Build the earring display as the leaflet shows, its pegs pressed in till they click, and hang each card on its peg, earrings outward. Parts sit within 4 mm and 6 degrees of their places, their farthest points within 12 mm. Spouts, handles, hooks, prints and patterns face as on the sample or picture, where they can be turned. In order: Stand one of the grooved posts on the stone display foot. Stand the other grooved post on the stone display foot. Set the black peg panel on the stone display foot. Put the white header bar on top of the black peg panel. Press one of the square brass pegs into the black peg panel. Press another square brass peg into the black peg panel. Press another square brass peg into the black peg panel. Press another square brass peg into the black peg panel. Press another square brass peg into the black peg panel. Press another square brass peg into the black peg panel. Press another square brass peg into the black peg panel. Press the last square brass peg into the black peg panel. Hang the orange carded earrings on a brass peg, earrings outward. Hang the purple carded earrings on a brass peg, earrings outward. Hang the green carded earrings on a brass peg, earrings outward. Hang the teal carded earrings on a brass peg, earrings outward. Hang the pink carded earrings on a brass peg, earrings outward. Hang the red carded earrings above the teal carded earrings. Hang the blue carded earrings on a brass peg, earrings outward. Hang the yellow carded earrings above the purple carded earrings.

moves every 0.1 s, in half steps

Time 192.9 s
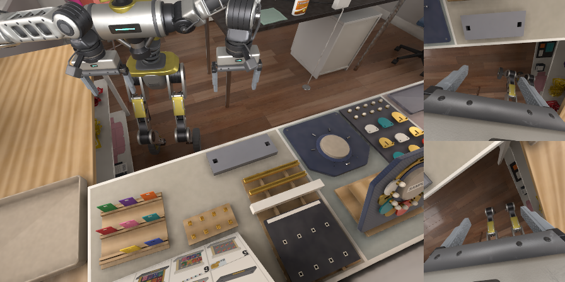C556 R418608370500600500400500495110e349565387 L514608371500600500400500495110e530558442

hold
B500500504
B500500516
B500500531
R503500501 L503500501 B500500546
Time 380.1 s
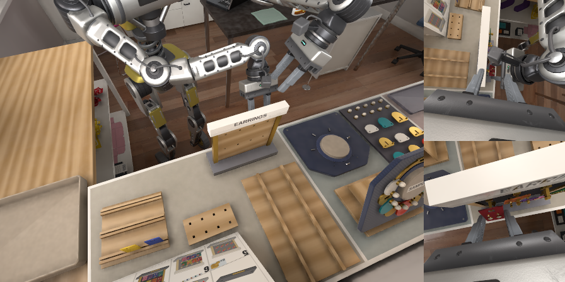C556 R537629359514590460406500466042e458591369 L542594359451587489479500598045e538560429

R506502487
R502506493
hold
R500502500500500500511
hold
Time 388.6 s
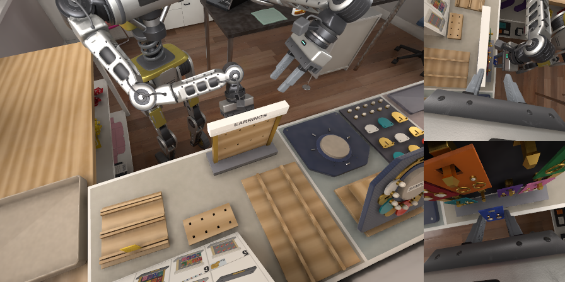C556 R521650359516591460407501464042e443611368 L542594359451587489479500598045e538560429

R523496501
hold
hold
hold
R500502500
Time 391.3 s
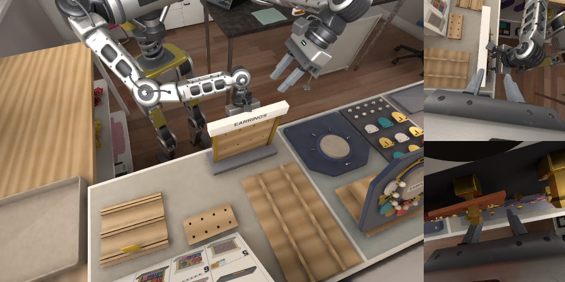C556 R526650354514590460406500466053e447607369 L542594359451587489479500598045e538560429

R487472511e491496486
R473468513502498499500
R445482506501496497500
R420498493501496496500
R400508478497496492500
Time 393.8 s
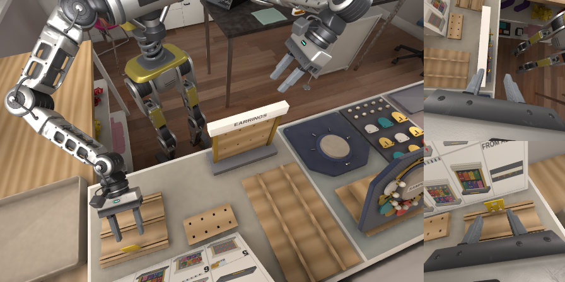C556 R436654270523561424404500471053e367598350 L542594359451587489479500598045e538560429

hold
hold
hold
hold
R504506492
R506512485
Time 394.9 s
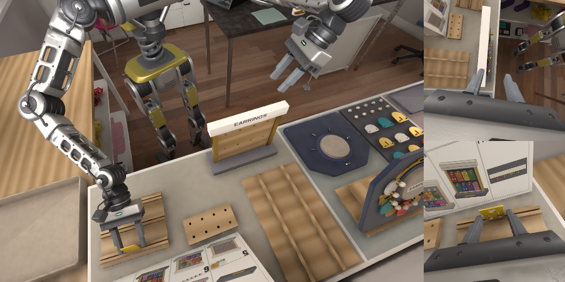C556 R438660263523560424404501471053e373602349 L542594359451587489479500598045e538560429

R499502498498500501487e505496496
hold
R500500500500500500500
hold
R500498500
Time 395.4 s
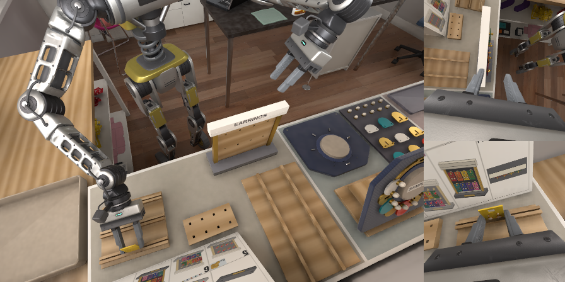C556 R438660263523560423404500471042e373601348 L542594359451587489479500598045e538560429

R500494500
R500488500
R503474501
R506460504501500497500
R520448523501498491500
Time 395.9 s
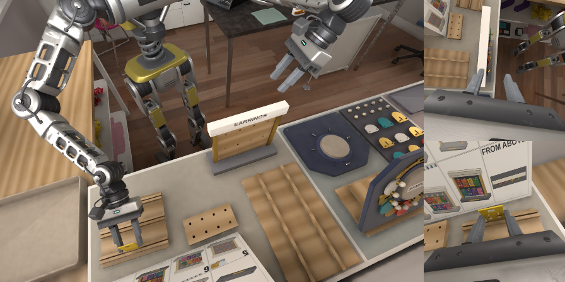C556 R439653264524560424404502471042e372599348 L542594359451587489479500598045e538560429

R536444545504498486500
R549448572506496481500
R554456592510494478500
R552466605515494480500
R551472609518492484500e482488504
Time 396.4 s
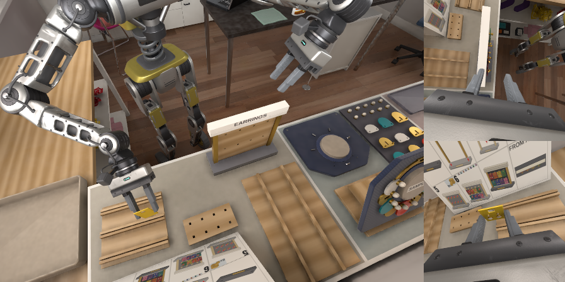C556 R452641286538561430408521468042e365596350 L542594359451587489479500598045e538560429

R550476612518492485500e490492501
R549480615518492490500e498502501
R549482616517490494500
R551482614518490498500
R554484611518492503500
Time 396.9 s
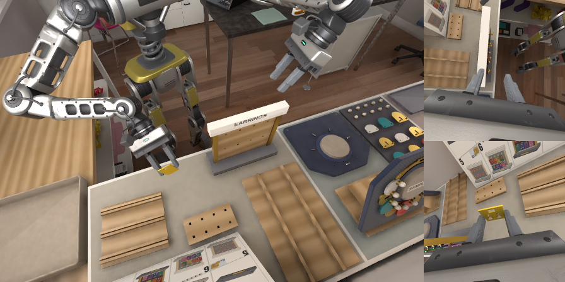C556 R465635317547569444412532465042e366597350 L542594359451587489479500598045e538560429

R555486608515494506500
R561484606514494510500e586544492
R566484603514494516500e611542491
R573486594513494521500e633536496
R581488585512496523500e649526503
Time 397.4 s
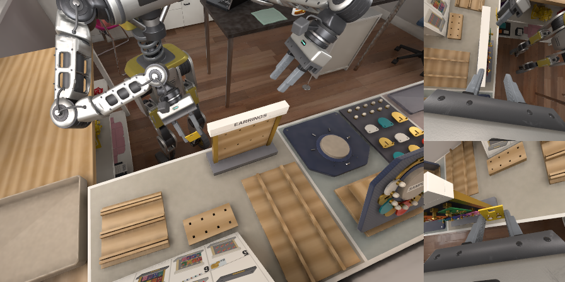C556 R483632343540581456410525464042e391608348 L542594359451587489479500598045e538560429

R589488572511498526500
R597488556509500528500
R600490541505502528500
R598492529502502525500
R577496516500502519500
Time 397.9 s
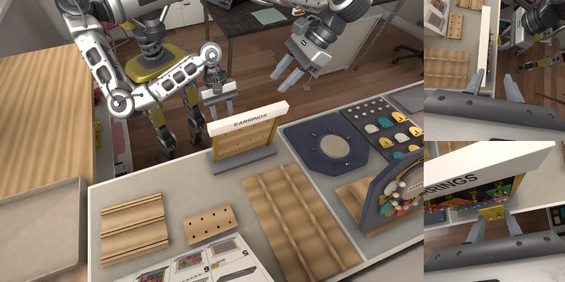C556 R508629355518590460406504466042e432606354 L542594359451587489479500598045e538560429

R549498507500500513500
R523500501499500504500
R508500499
hold
hold
hold
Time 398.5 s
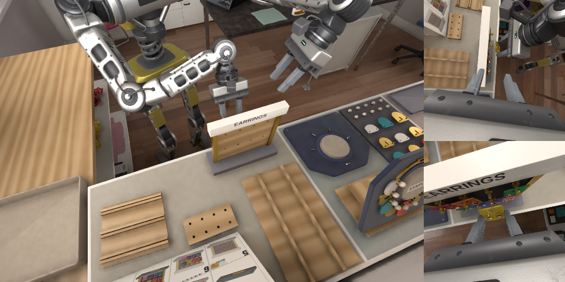C556 R513629356514591460406500466042e440602357 L542594359451587489479500598045e538560429

R500500494
R501502489
R503502484
R504500482
R506500481
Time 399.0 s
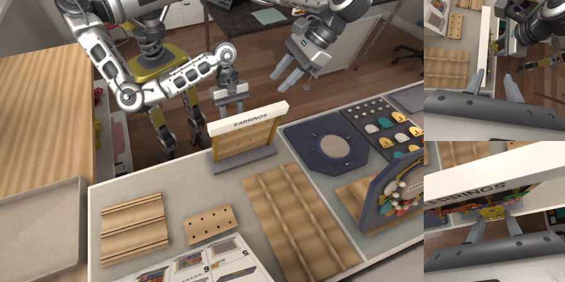C556 R513629353514591460406500466042e439602357 L542594359451587489479500598045e538560429

R505502484
R505504490
R503504495
hold
R500502500498500501511
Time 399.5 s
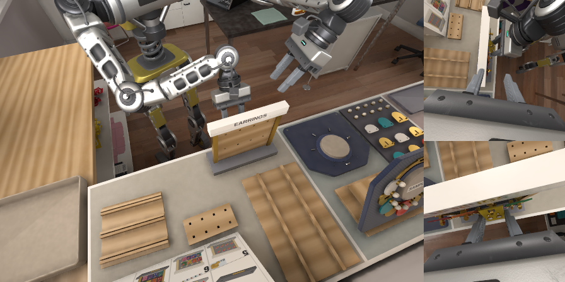C556 R514630350515591460406500466042e439602356 L542594359451587489479500598045e538560429

hold
R500500500500500500500
hold
R500498500
R499492504
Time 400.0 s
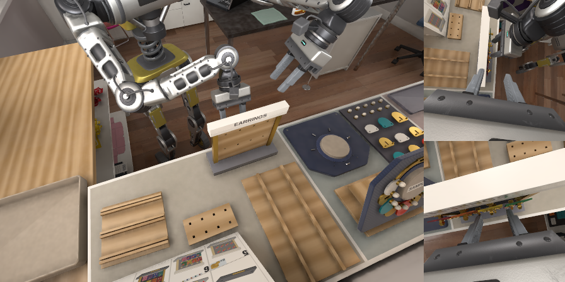C556 R514630350514590460406500466053e440601356 L542594359451587489479500598045e538560429

R497480509
R493464517497500499500e504488494
R490454520492500496500e506484494
R487454523481500494500e504488494
R484462528473500490500e503490495
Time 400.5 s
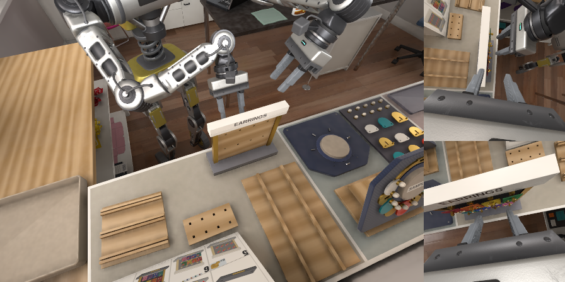C556 R513622354516588456406500466053e441599355 L542594359451587489479500598045e538560429

R479476532469500489500e498474482
R476488529467500490500e499452471
R478498522474500492500e503452476
R485504513485500494500e504466486
R494504506493500498500e502482493
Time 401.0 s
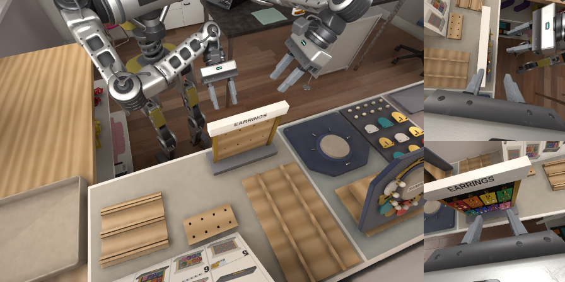C556 R507617361524572435406500466053e441590350 L542594359451587489479500598045e538560429

hold
hold
hold
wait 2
R500498500
hold
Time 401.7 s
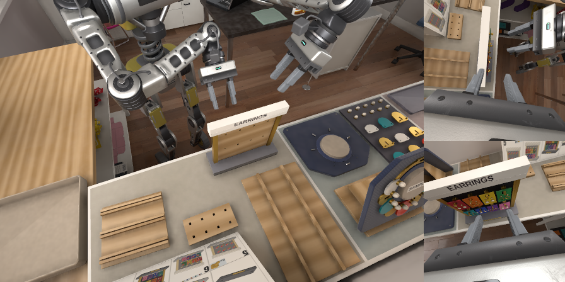C556 R507617361524571433406500466053e441589350 L542594359451587489479500598045e538560429

hold
hold
hold
hold
hold
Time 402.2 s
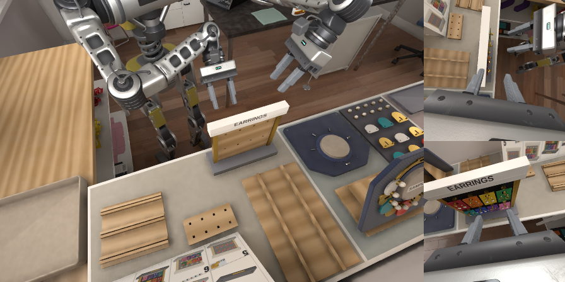C556 R507617361524571433406500466053e441589350 L542594359451587489479500598045e538560429

hold
hold
hold
hold
hold
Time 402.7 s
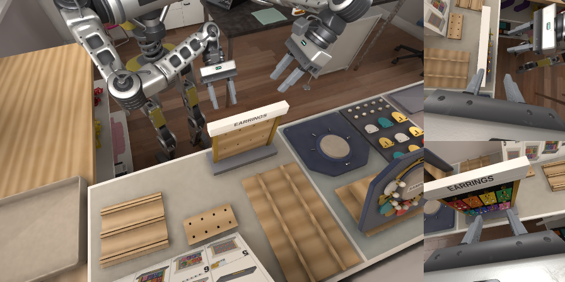C556 R507617361524571433406500466053e441589350 L542594359451587489479500598045e538560429

done
